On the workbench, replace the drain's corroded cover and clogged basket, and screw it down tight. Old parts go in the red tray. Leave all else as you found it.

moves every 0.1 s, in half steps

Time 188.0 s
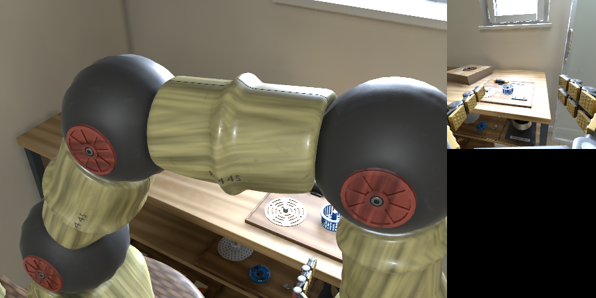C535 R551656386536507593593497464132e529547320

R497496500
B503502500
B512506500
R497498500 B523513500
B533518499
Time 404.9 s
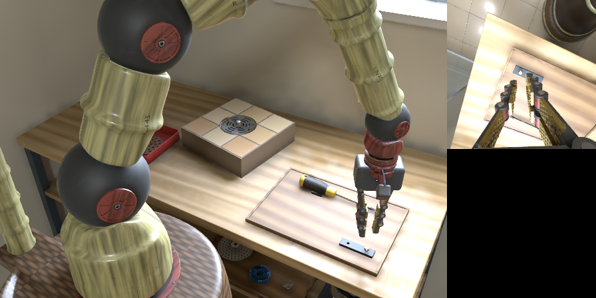C535 R576689443501600501400501509018e522530415

R507558483495494504500
R501538496
hold
R500498500
hold
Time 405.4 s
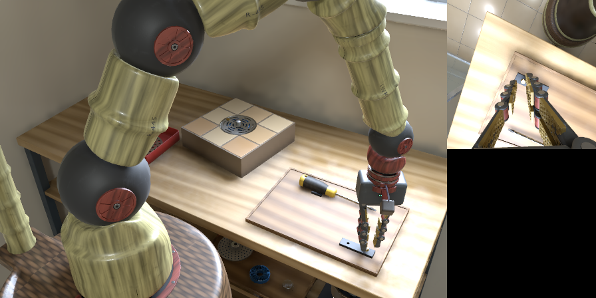C535 R576696441500600500400500507018e527537416

hold
hold
R496496502
R495496504
hold
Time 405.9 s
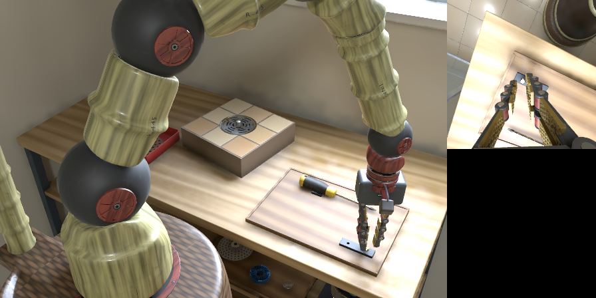C535 R576696442500600500400500507018e527537417

hold
hold
R497506500
R499512502
R497516500
R497514500
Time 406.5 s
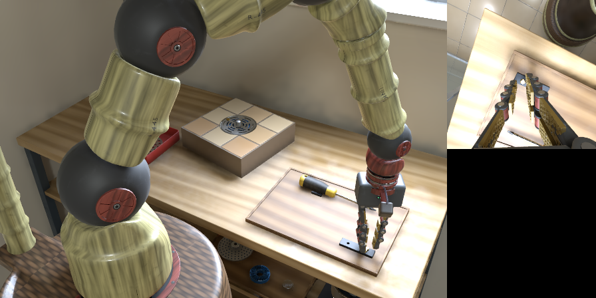C535 R576698442500600500400500507018e528539418

R496514499
R497510500
R498504499
hold
hold
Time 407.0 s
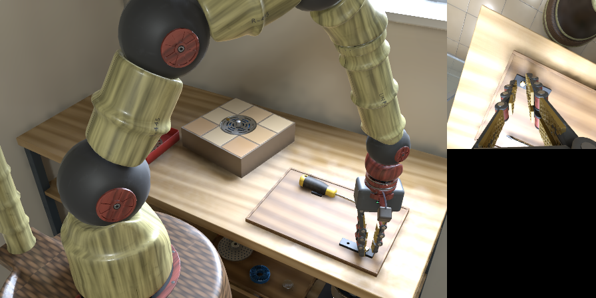C535 R576701442500600500400500507018e529541418

hold
hold
R496498499
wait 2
R497498498500498500490
R495498496
R495496496500500500500
hold
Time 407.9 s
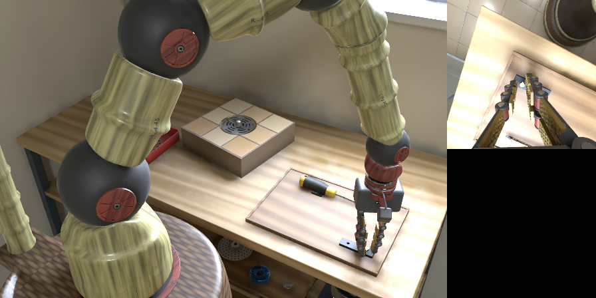C535 R576701442500600500400500507015e529540418

hold
hold
R497486500500500500497
R497468500
R496446505501494498500
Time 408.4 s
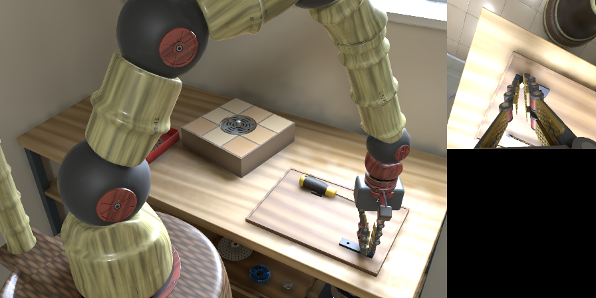C535 R576699442500600500400500507007e528539417

R493426510502484494500
R479414532506468489500
R462410561509454482500
R446424590509440477500
R435448608509430474500
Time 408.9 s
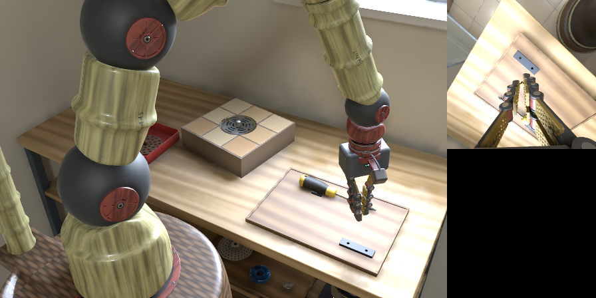C535 R571681451509599505402510482007e512523417

R429472619507424478500
R428488621503418480500
R428494621497412483500
R425498621493410485500
R425498621491408486500
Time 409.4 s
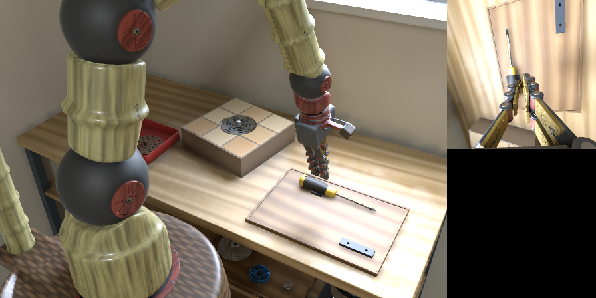C535 R552676484519596518447526419007e499522428

R424498623490406487500
R425498621490406487500
R425498621488408489500
R426498620486412492500
R425498621482414497500
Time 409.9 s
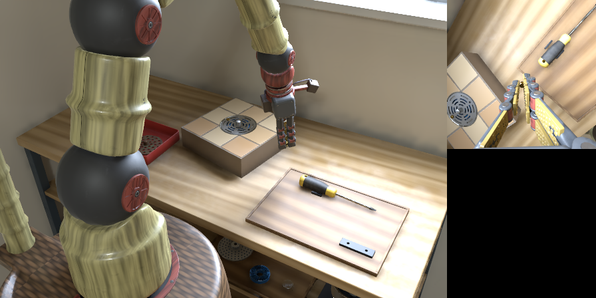C535 R533675516513597520525516405007e491527444

R426500620477420501500
R428498618474426505500
R431500611475436507500
R439502596481448506500
R451510573488462506500
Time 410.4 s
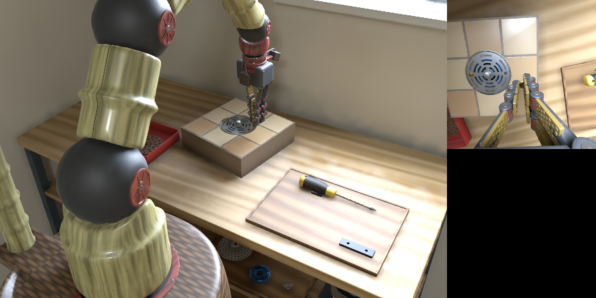C535 R517676543503600504573501432007e486542465

R470520547494476505500
R485524524498488503500
R495514506
hold
hold
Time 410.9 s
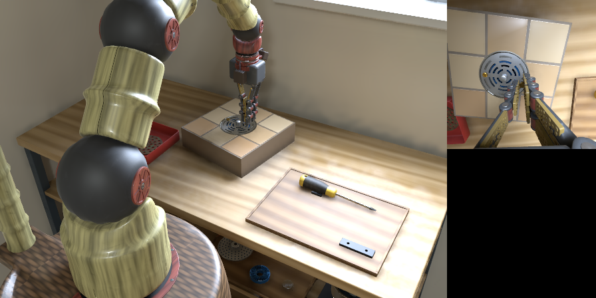C535 R511680553500600499583500444007e485549471

hold
hold
hold
R504496498
R504496495
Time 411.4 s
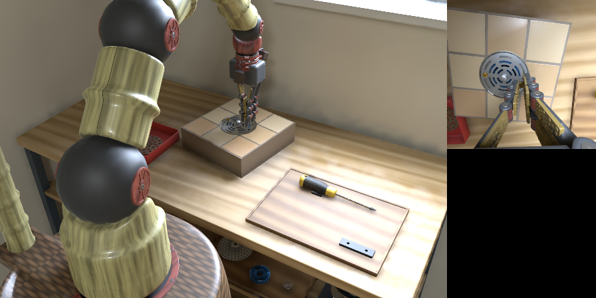C535 R511681553500600499583500444007e485549471

hold
R501496496
hold
R501498498500498500500
R500506497500496500500
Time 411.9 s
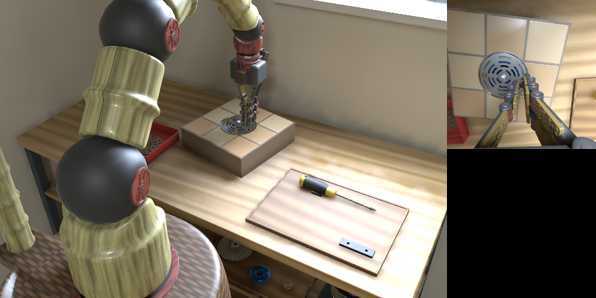C535 R512681553500600499583500445007e485550471

R500514497500494500500
R500518497500494500500
R500514497
R500506497
hold
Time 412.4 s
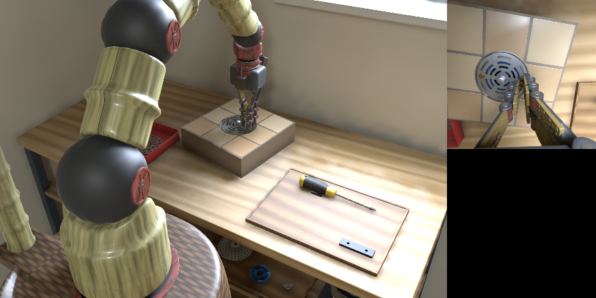C535 R512685553500600499585500448007e485552472

hold
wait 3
R500498497
R501500496
R502500497
R502502497
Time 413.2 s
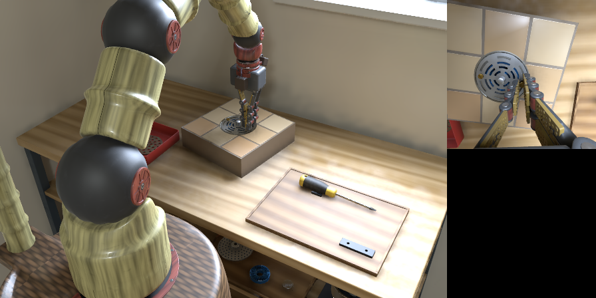C535 R512685553500600499585500447007e485553472

R501502498
R500502497
R501500498
R500502497
R500504497
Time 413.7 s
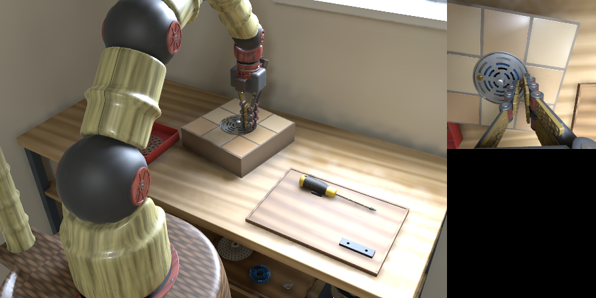C535 R512687553500600499585500447007e486554473

R500504497
R501504496
R500504497
R500496497
hold
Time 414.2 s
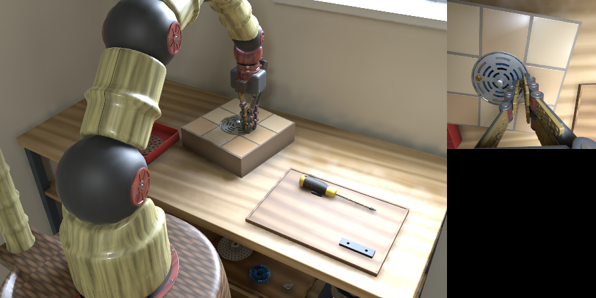C535 R512688553500600499585500447007e486554473

hold
hold
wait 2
R501496498500548500500
R501496498500598500500
R501496498500624500500
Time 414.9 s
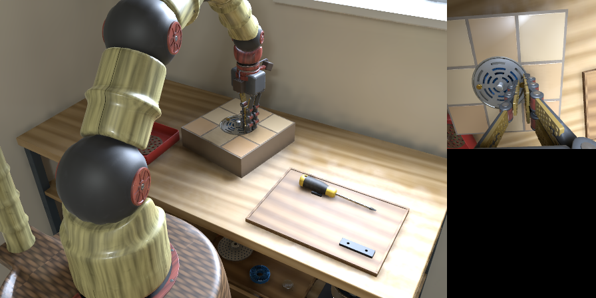C535 R512688553500600499564499423007e486554473

R501496498500628500500
R501496498500628500500
R502496497500628500500
R502496497500628500500
R502496497500628500500
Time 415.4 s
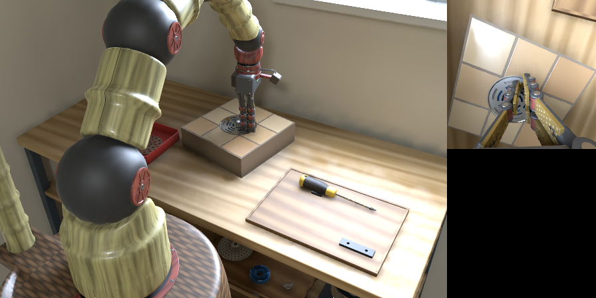C535 R512688553500600499469499405007e486554473

R502496497500626500500
R502496497500626500500
R502496497501628498500
R501496496501628498500
R501496496502628501500
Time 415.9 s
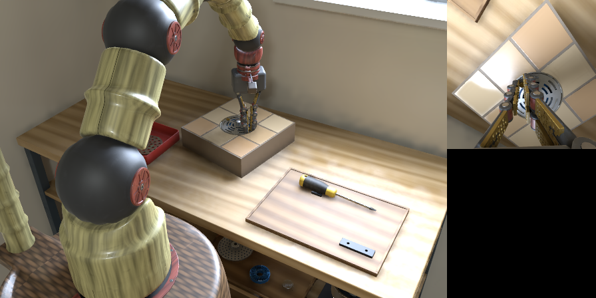C535 R513688552500600499401500486007e486554473

R501496496502628501500
R500496497500628500500
R500496497500626500500
R500496497500626500500
R500496497500628500500
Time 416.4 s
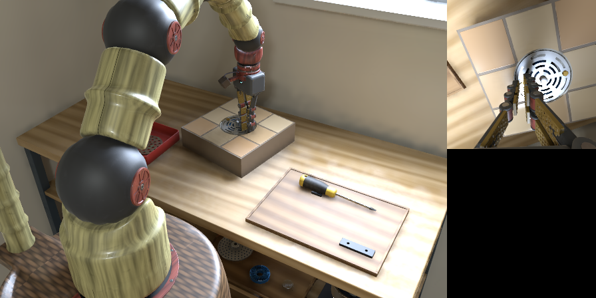C535 R512688552500600499453501588007e486554473

R500496497500628500500
R500496497501628498500
R500496497501628498500
R500496497502628501500
R500496497502628501500
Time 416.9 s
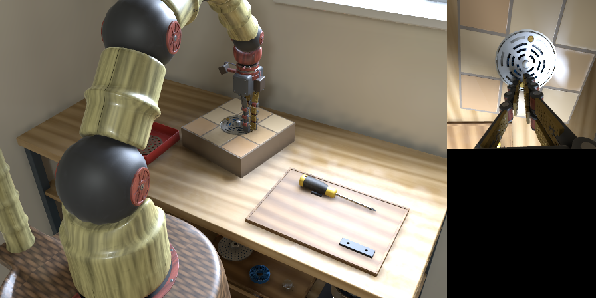C535 R512688552500600499550500586007e486554473

R501496498500628500500
R501496498500628500500
R501496498500620500500
R501496498502578501500
hold
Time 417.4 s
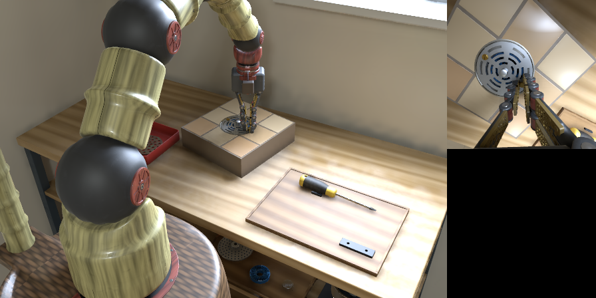C535 R512688552500600499600500494007e486554473

R501496498500506500500
hold
hold
R500496497503494500509
R500494497503490500500
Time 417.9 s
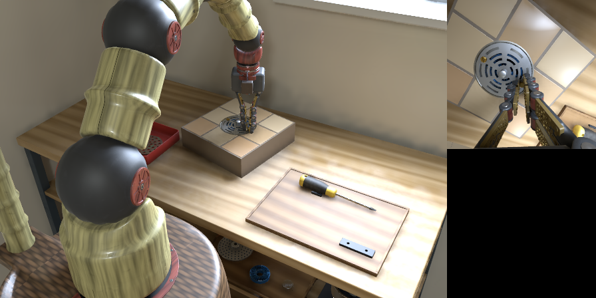C535 R512688552500600499600500492007e486554473

R501492498500490500500
R501492498500482500500
R500490497500446500500
R501488496502408501500
R502486497500386500500
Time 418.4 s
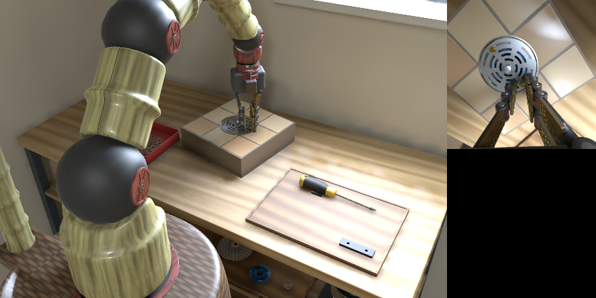C535 R512687552500600499596500528016e486553472

R504490495500380500500
R501492496500380500500
R501494496500380500500
R501496496500380500500
R500496497500382500500
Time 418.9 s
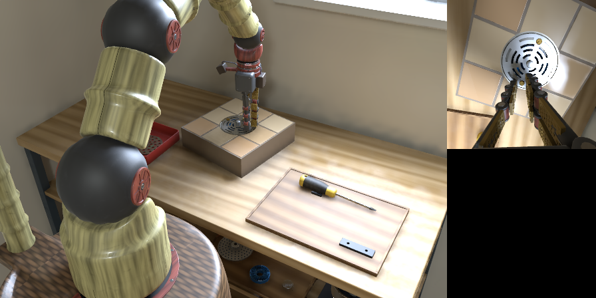C535 R512686552500600499522501597016e486553472

R501496498500382500500
R501496498500380500500
R502496497500380500500
R502496497500382500500
R502496497500382500500
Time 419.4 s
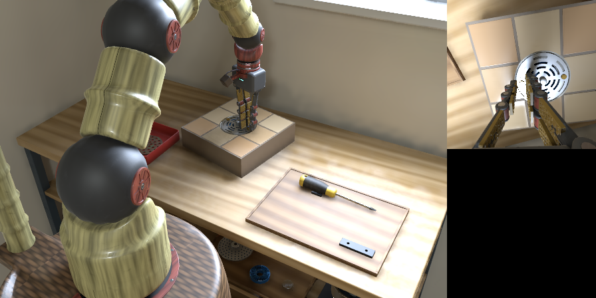C535 R513686552500600499434501575016e486553472

R501496498500380500500
R500496497500380500500
R500494497500382500500
R500494497500382500500
R500496500500380500500
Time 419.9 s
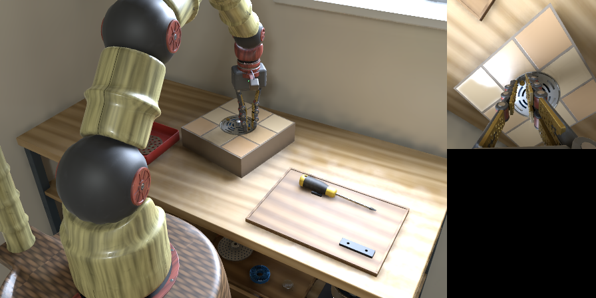C535 R513686552500600499402500481016e486553472

R498498499500380500500
R500500497500382500500
R500502497500382500500
R500502497500380500500
R500502497500380500500
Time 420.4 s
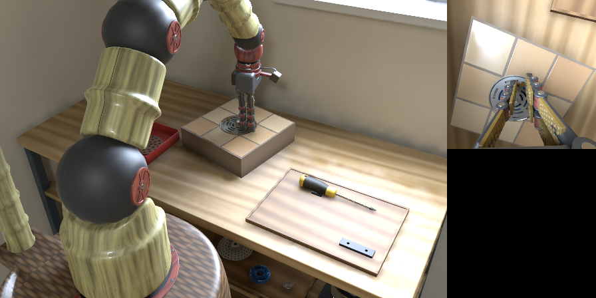C535 R512687553500600499479499402016e486554473

R500500497502390501500
R498500496502428501500
hold
hold
R501494498500500500500
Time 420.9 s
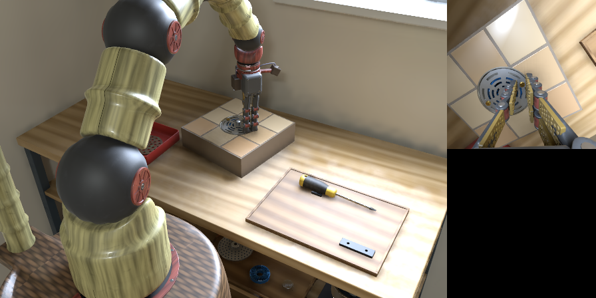C535 R512687553500600500531500405016e486554472

hold
hold
R501498496
hold
R499496494
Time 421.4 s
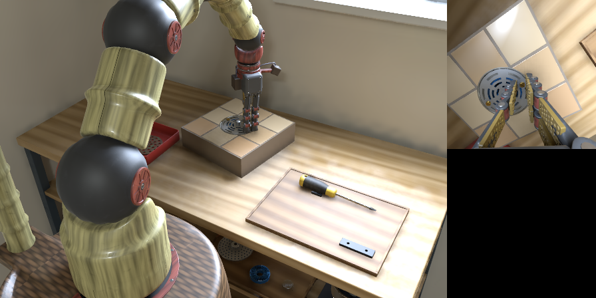C535 R512687553500600499531500405016e486554473

hold
hold
hold
R500498497500504500492
R500498497500508500500
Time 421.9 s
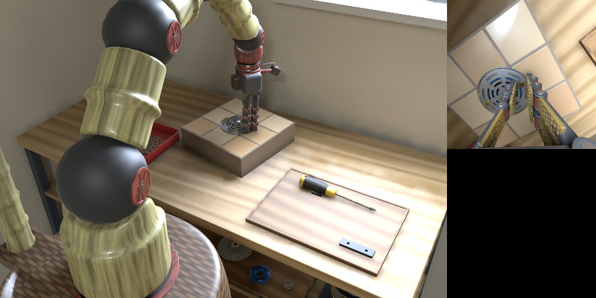C535 R512687553500600499530500405016e486554472

R500498497500510500500
R502496497500516500500
R502496497500552500500
R502496497500592500500
R501496496500614500497
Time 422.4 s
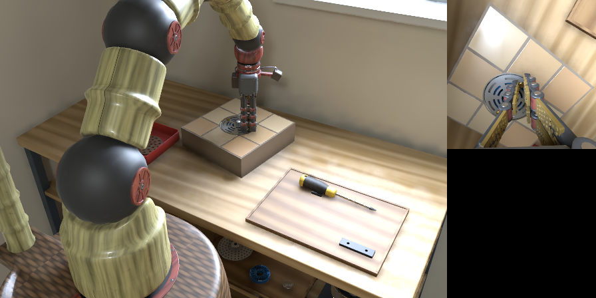C535 R512688553500600499483499401008e486554473

R501496496500618500500
R501496496500620500500
R501496496500620500500
R501496496500620500500
R501496496500620500500
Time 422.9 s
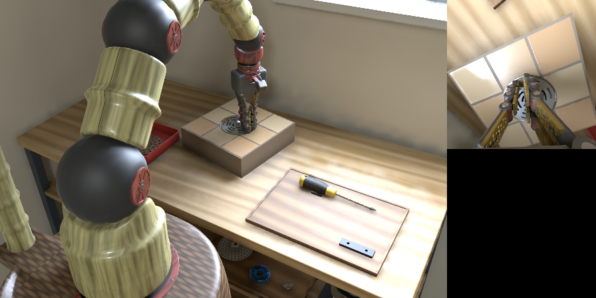C535 R513688552500600500406500466008e486554472

R501496496500620500500
R501496496500620500500
R501496496500618500500
R499496494500618500500
R499496494500620500500
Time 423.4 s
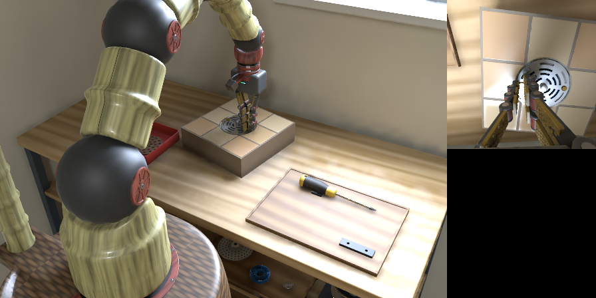C535 R512688552500600499424501565007e486554472

R499496494500620500500
R499496494500620500500
R498496496500618500500
R498496496502618501500
R498496496502620501500
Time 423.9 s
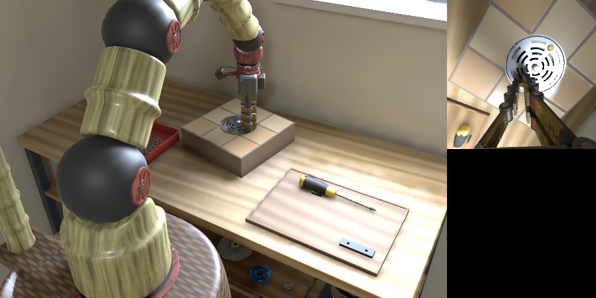C535 R512688552500600500518500598007e486554472

R500496497500620500500
R500496497500620500500
R500496497500620500500
R500496497500620500500
R500496497500618500500
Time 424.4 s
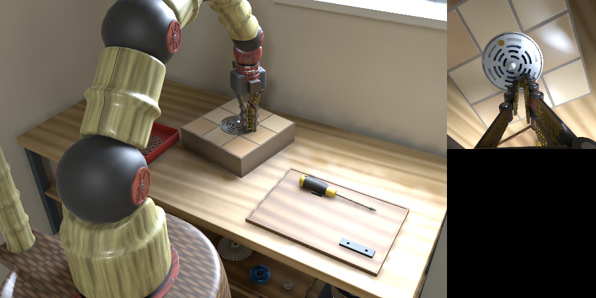C535 R512688552500600499595500532007e486554472

R500496497500610500500
R500496497500572500500
R500496497500530500500
hold
hold
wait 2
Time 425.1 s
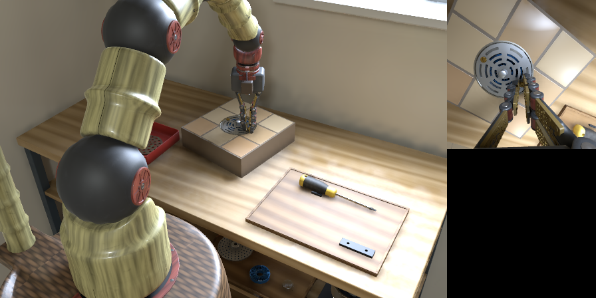C535 R512688552500600499600500490007e485554473

R500494497
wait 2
R500492497502496501509
R500492497502492501500
R500490497500490500500
R500490497500484500500
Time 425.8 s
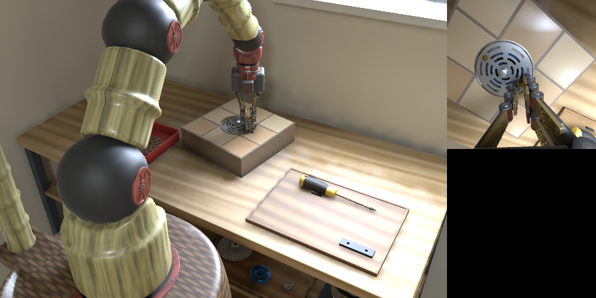C535 R512688552500600499600500496009e485554472

R500488497500448500500
R501488496500408500500
R501492496500386500500
R501492496500382500500
R501494496500380500500
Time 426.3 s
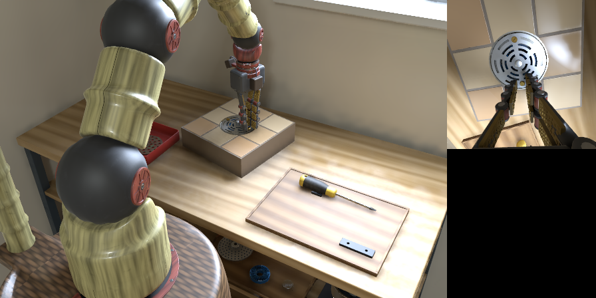C535 R512686552500600499569500572016e485553472

R502494497500380500500
R502496497500382500500
R502496497500382500500
R501496496500380500500
R502496497500380500500
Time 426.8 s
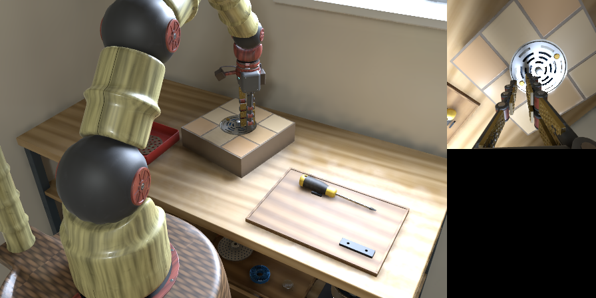C535 R512686552500600500471500596016e485552472

R501496498500380500500
R501496498500382500500
R500496497500382500500
R500496497500380500500
R501496498500380500500
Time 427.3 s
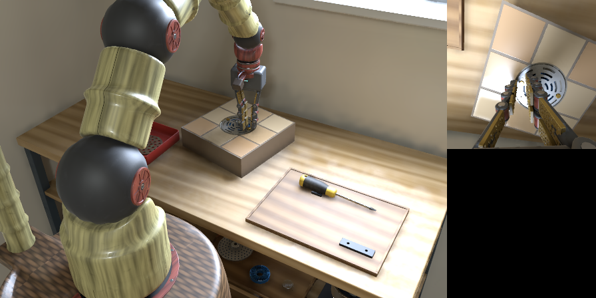C535 R512686552500600500406500533016e486553472

R501496498500380500500
R501496498500382500500
R500496497500382500500
R500498497500380500500
R500500497500380500500
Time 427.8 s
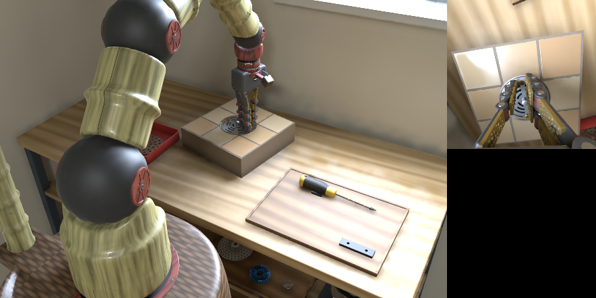C535 R512686553500600499425499434016e486553472

R500502497500380500500
R500502497500382500500
R498502496500382500500
R498500496502388501500
R500498497503426500500
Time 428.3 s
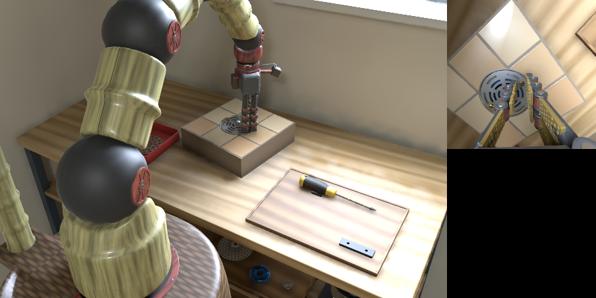C535 R512687553500600499526499403016e486554473

hold
R500496497500496500500
hold
hold
R501498498500504500492
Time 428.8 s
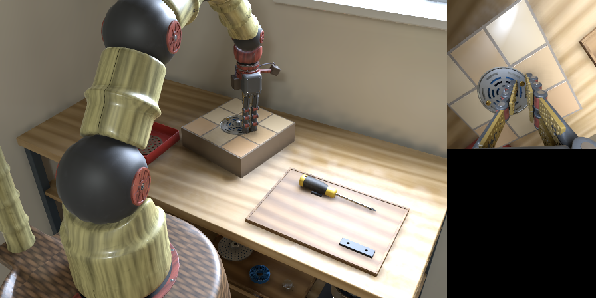C535 R512687553500600499530499405016e486554472

R501498498500508500500
R501498498500510500500
R501496498501516498500
R502496497501552498500
R501496496500592500500
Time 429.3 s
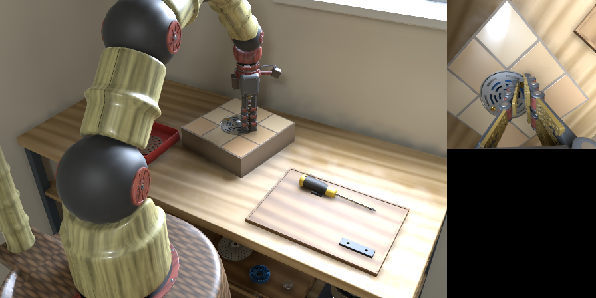C535 R512688553500600499504499400009e486554473

R501496498502614501500
R501496498502620501497
R501496498500620500500
R501496498500620500500
R501496498500618500500
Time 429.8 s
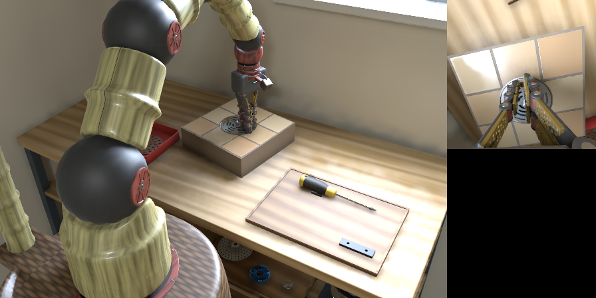C535 R512688553500600499415499447008e486555473

R501496498500618500500
R500496497500620500500
R500496497503620500500
R500496497503620500500
R500496497500618500500
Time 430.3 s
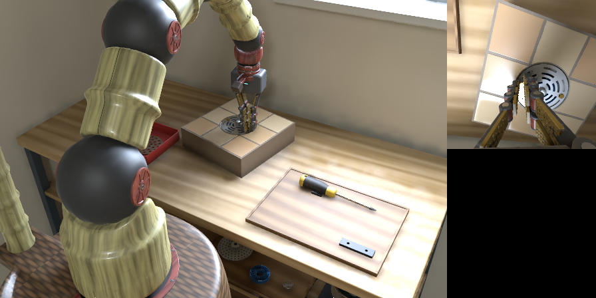C535 R513688552500600500412500547007e486554472

R500496497500618500500
R500496497500620500500
R500496497502620501500
R500496497502620501500
R498496499500620500500
